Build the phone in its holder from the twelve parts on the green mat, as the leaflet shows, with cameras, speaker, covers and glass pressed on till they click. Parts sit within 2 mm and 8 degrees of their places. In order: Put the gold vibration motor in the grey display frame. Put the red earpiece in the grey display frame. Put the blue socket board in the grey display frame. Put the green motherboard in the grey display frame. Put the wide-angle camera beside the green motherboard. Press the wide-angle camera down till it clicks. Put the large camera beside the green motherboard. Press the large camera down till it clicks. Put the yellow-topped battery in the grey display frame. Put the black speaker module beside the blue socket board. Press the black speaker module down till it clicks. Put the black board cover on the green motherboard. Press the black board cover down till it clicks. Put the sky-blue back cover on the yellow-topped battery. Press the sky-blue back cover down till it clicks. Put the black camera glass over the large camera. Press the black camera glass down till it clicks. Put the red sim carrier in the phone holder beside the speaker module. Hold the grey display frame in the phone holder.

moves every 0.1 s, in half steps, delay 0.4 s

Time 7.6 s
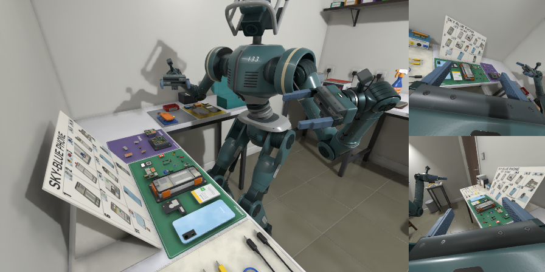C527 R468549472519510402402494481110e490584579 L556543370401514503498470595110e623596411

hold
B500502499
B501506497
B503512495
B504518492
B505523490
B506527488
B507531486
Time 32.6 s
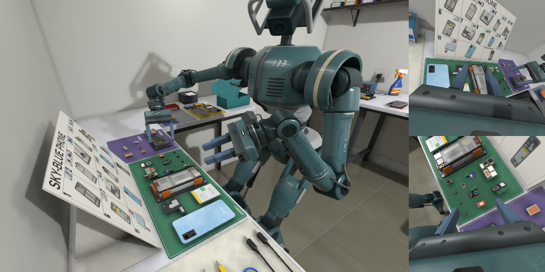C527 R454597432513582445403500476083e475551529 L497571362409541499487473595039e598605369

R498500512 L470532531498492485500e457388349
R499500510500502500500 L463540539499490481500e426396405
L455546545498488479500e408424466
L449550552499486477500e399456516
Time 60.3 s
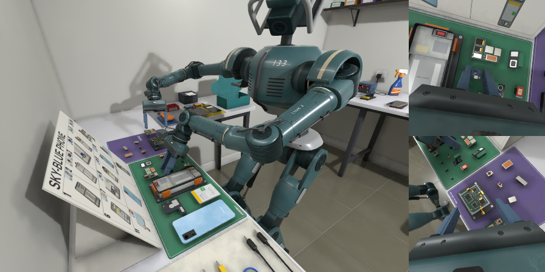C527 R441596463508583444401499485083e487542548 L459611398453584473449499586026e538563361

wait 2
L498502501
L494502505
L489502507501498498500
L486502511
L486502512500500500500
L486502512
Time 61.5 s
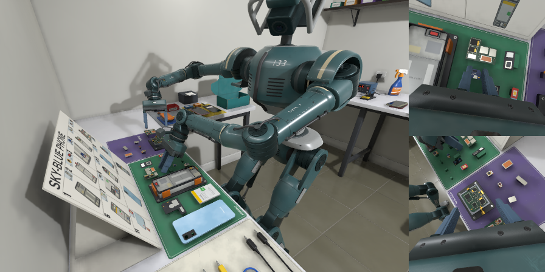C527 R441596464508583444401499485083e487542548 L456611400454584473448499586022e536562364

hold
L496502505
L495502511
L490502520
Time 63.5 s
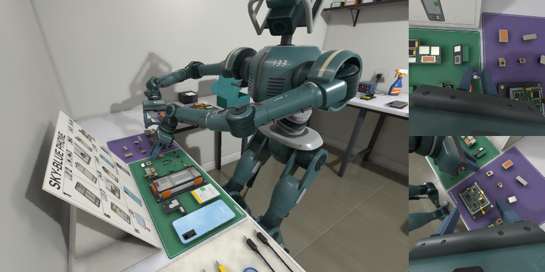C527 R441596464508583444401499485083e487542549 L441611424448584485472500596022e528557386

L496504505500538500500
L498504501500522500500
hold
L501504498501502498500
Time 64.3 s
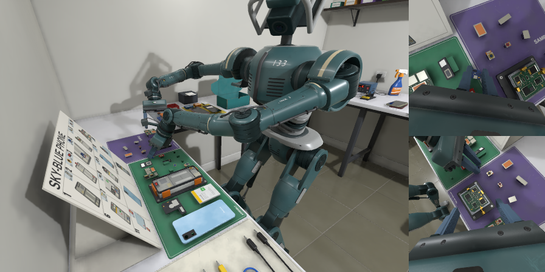C527 R441596464508583444401499485083e487542549 L439611427446584508515500599022e529557378

L498504506501540498500
L499504504501538498500
L499504502500538500500
L501504502500540500500
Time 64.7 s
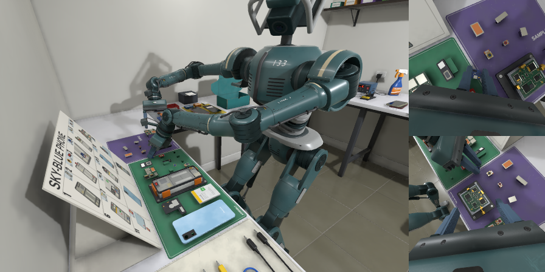C527 R441596464508583444401499485083e487542549 L439611427447584513523500597022e529557378

L501504502501540498500
L501504502501540498500
L502504501500538500500
L504504501500540500500
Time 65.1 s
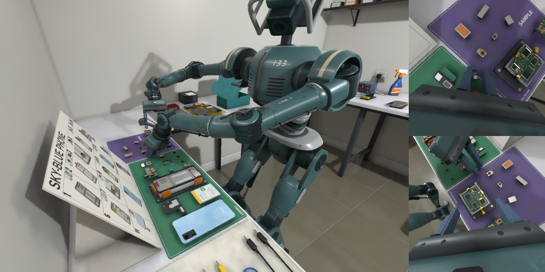C527 R441596464508583444401499485083e487542549 L439611428453584527550500586022e529557377

L503504503501540498500
L502502501501536498500
L502502501500524500500
hold
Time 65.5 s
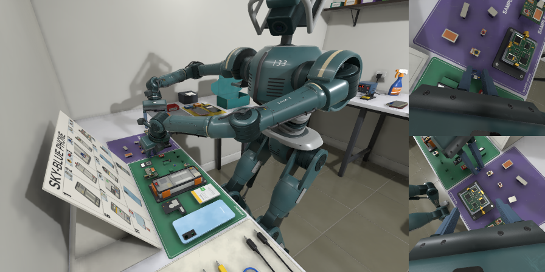C527 R441596464508583444401499485083e487542549 L439611429463584539573500568022e529557379

hold
hold
hold
hold
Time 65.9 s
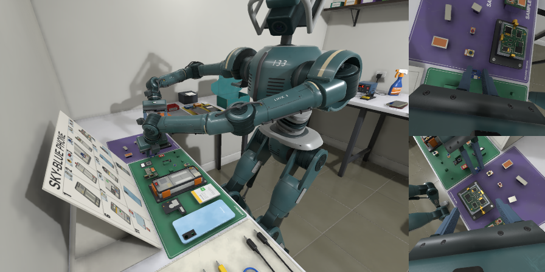C527 R441596464508583444401499485083e487542549 L440611429473584547586499551022e527555386

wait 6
L501500498
L501496498
L498490499
L498482499
L500476500
L500474500
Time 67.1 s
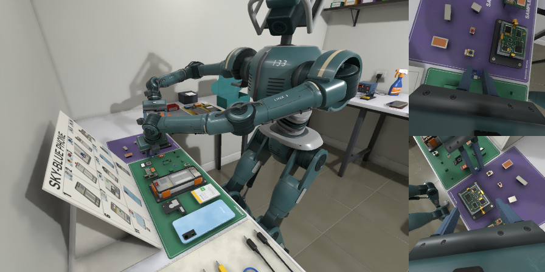C527 R441596464508583444401499485083e487542549 L440611429473584547586499551022e527555386

L499482502
hold
hold
hold
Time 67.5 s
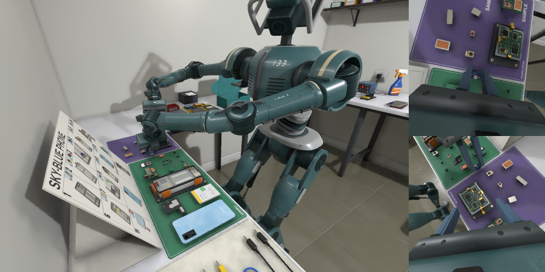C527 R441596464508583444401499485083e487542549 L440607429473584547586499551022e527554385

hold
L500496500
L501492498500498500500
L501488496500492500500
L507490492500482500500
L520488481500470500500
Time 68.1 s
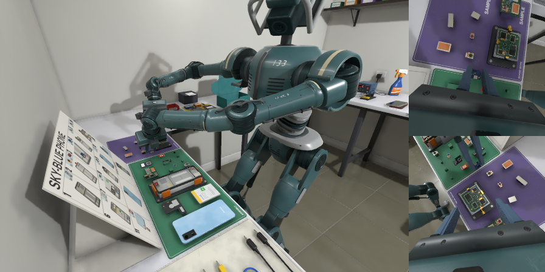C527 R441596464508583444401499485083e487542549 L440606429473584547586499551022e527553384

L534488469500458500500
L548490458500452500500
L557492455502450501500e543506413
L560492453502448501500e543506425
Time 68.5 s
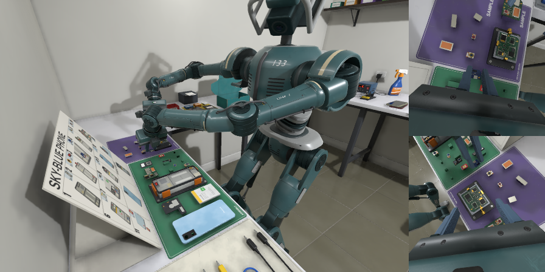C527 R441596464508583444401499485083e487542549 L440604428470584545582499557022e528553379

L562496452501448498500
L564496448501448498500
L566498447500448500500
L566500449500448500500
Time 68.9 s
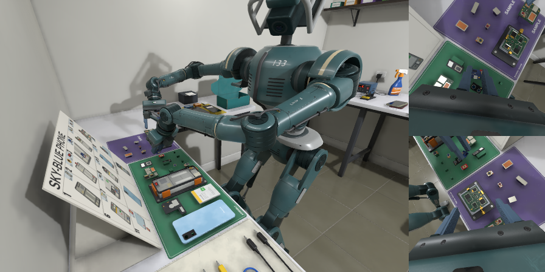C527 R441596464508583444401499485083e487542549 L450601420456584532558500581022e536554359

L564502448501448498500
L564502448501448498500
L561504449501448498500
L556504454500450500500
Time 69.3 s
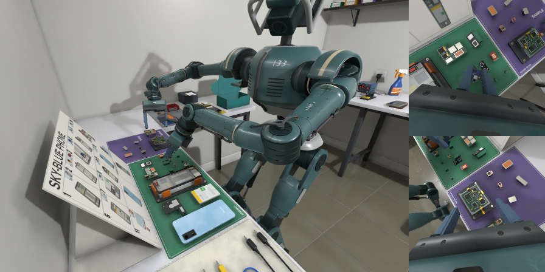C527 R441596464508583444401500485083e487542549 L464600408447584513523500597022e545556347

L549506461500454500500
L538506470501460498500
L525508480501468498500
L514506489498478499500
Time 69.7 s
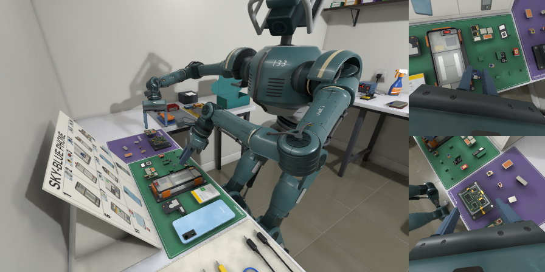C527 R441596464508583444401499485083e487542549 L478601397446584493484499599022e552559341

L506504495498486499500
hold
L500502500
hold
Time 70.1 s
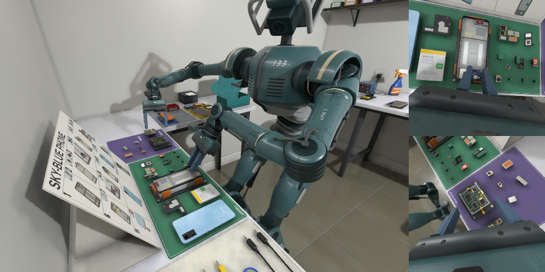C527 R441596464508583444401499485083e487542549 L486602390451584478456498590022e555562340

hold
hold
hold
hold
L500502500
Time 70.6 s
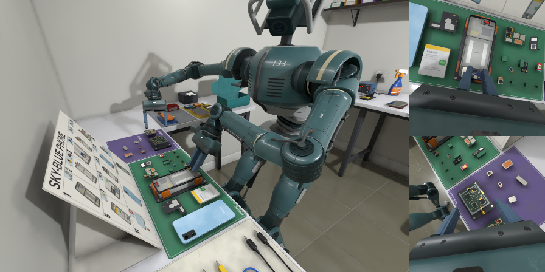C527 R441596464508583444401499485083e487542549 L487603389452584474450499587022e554563341

L500506500
hold
L500504500
L500502500500502500500
L500500500500502500504
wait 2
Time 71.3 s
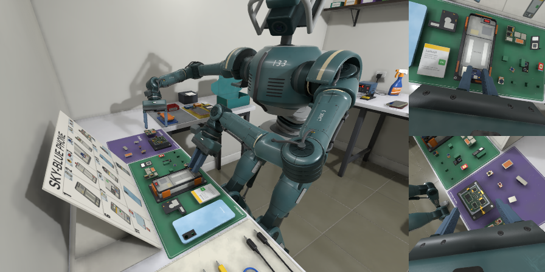C527 R441596464508583444401499485083e487542549 L487604389452584474450499587022e555563341

hold
hold
hold
hold
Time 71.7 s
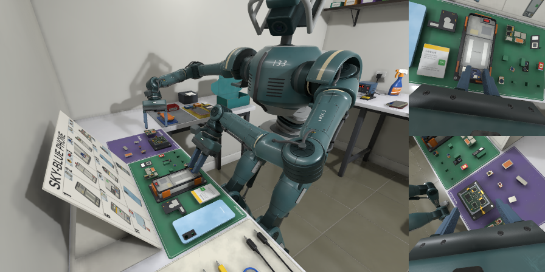C527 R441596464508583444401499485083e487542549 L487604389452584475451499587026e555563341

hold
L500494500
L498488499500500500540
L485486502500500500540
L469486505499500502540
L441488507499498504540
L417490511497498503500
L407494512497498503500
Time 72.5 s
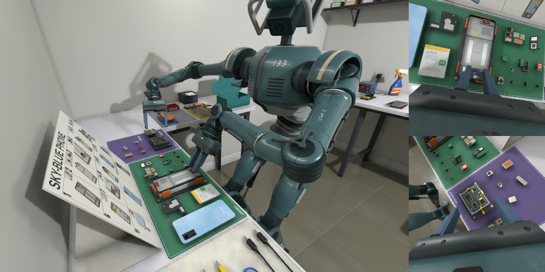C527 R441596464508583444401499485083e487542549 L487602389452584474451499587026e555563341

L402500512
L405506511499498504500
L409512512497498503500
L424518511497498503500
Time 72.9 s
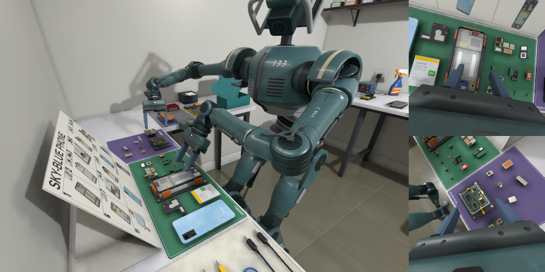C527 R441596464508583444401499485083e487542549 L475600391451583473450499587062e548561347

L441520507499500504500
L465520504499500504500
L483518501
L494510500
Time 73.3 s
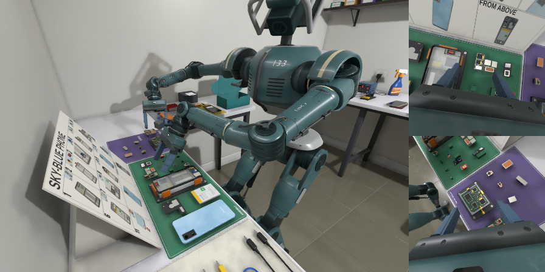C527 R441596464508583444401499485083e487542549 L454601393450582471449499586075e537559359

hold
hold
hold
hold
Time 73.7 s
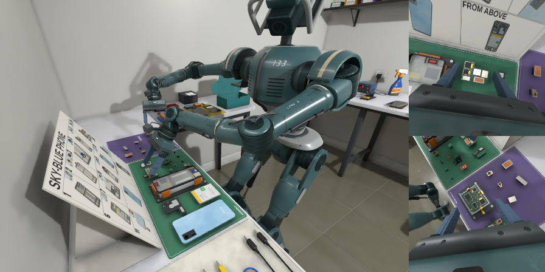C527 R441596464508583444401499485083e487542549 L446605395449581470448499586075e534559366

L500506500
L502512501
L502514501
L500514500
L500510500
L500506500
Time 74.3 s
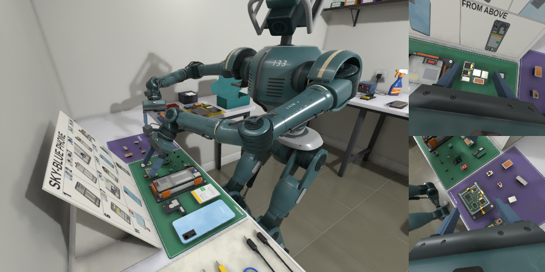C527 R441596464508583444401499485083e487542549 L446606394449580470448499586075e534559366

hold
hold
L500500500499500502497
L500500500499500502496
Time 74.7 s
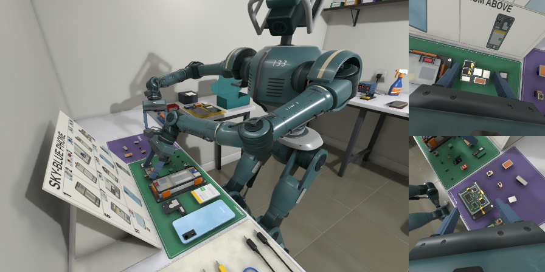C527 R441596464508583444401499485083e487542549 L446609394449581470448499586075e534560367

L500500500500500500497
hold
L500498500500500500497
hold
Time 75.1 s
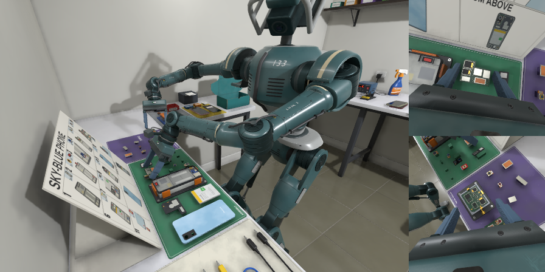C527 R441596464508583444401499485083e487542549 L446609394448580470448499586072e534561367

L500500500500500500497
hold
hold
L500500500500500500496
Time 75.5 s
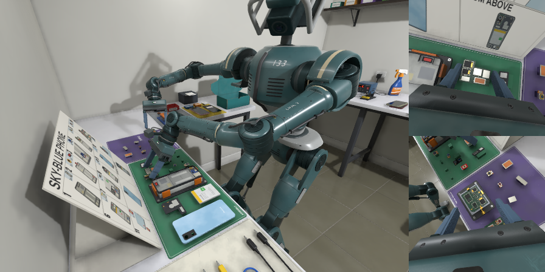C527 R441596464508583444401499485083e487542549 L446609394448580470448499586067e534561367

L500500500500500500508
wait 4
L500496500
L500488500
L504478495
L510468488
L527462466
L546460445
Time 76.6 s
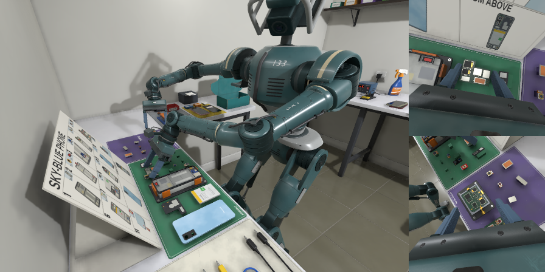C527 R441596464508583444401499485083e487542549 L446609394448580470448499586067e534561367

L556474433
L556490433
L546504443501500498500
L536512457
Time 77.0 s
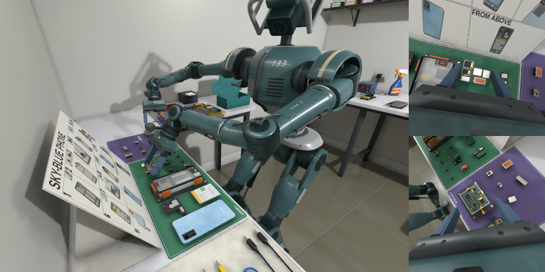C527 R441596464508583444401499485083e487542549 L450601389448580470449499586067e536558361

L523516473
L510516486
hold
hold
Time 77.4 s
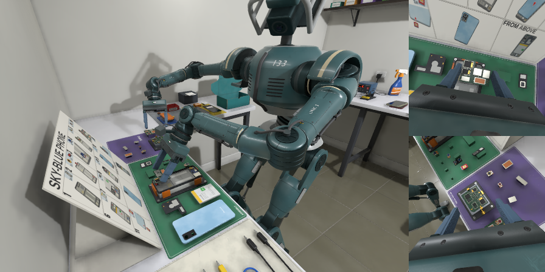C527 R441596464508583444401499485083e487542549 L461599376448580470449499586067e546558346

hold
hold
L500500500
hold
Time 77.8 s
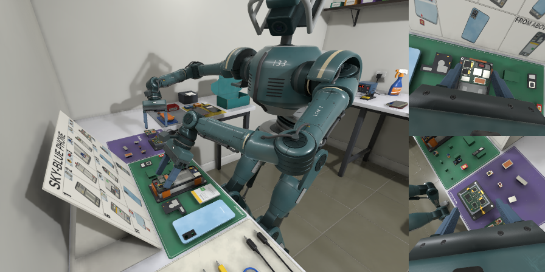C527 R441596464508583444401499485083e487542549 L463602374449580470449499586067e550559343

hold
L500504500e498494499
L500506500501500498500
L500504500
L500504500
L500502500
L500500500500500500510
L500500500500500500505
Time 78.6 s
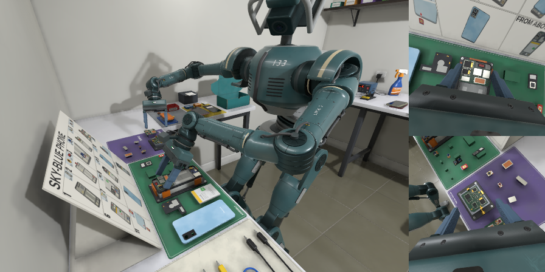C527 R441596464508583444401499485083e487542549 L463603373449581470449499586067e550558343

hold
hold
hold
hold
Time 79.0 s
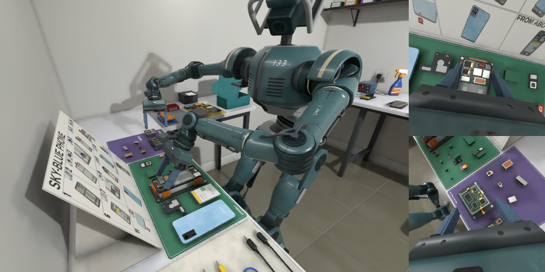C527 R441596464508583444401499485083e487542549 L463603373449581470449499586072e550559343

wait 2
L500496500
L502492499500500500509
L509488490
R501500498500500500460 L518488476
R508504486500500500460 L534488456
R516508469500498500460 L549486440
R526512447500498500460 L557488429501500498500
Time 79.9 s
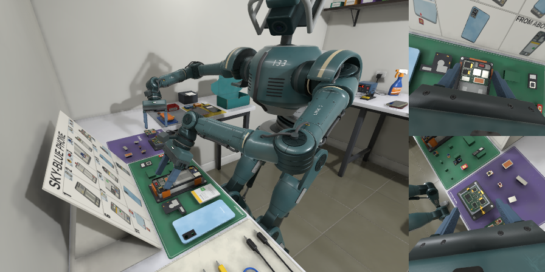C527 R441596464508583444401499485083e487542549 L463602373449581470449499586074e550558343

R536516427500498500460 L559490428
R541518418500500500463 L559492428
R542518416500500500500 L557492427
R541520418500498500500 L559492430
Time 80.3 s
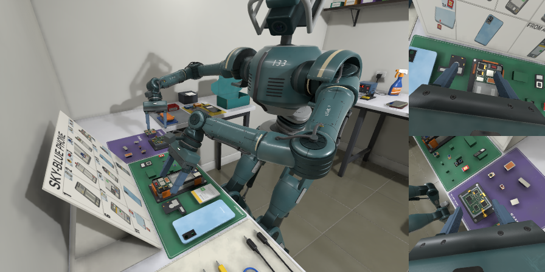C527 R443597460508583444401500484064e487543547 L470599365449581470449499586081e558557336

R542520416e471522450 L559492430501500498500e580476470
R542518416 L557494427e581472474
R541518418500498500500 L557494427
R541520420 L559494428
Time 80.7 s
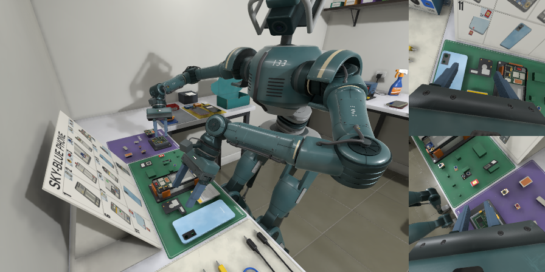C527 R451601444509583444401500484028e481549540 L483597349450581470449499586081e575554326

R539518424 L559494430
R535516433 L556494431502500499500
R526512447 L552496436
R517508463500498500500 L537496453
